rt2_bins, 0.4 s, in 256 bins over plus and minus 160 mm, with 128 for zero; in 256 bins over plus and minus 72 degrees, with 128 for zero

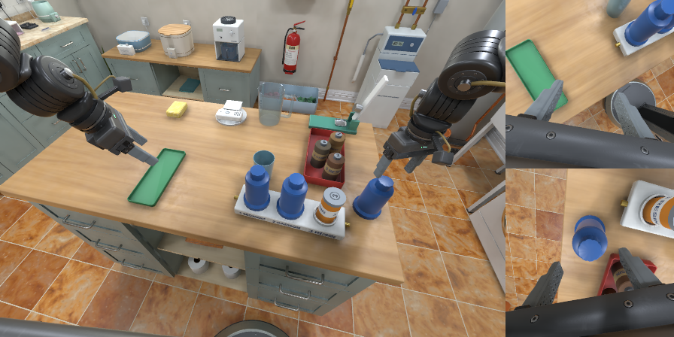R 539 -335 195, 0 0 -100, -26 96 0, 80. L 485 295 269, 28 -33 -90, -77 -64 0, 74. Base. Head 5 49. Camera 128 7 637, 65 6 -75, 9 -100 0

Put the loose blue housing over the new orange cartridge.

0 128 128 96 128 127 128 120 128 128 128 128 128 128 84 128 128 128 128 128
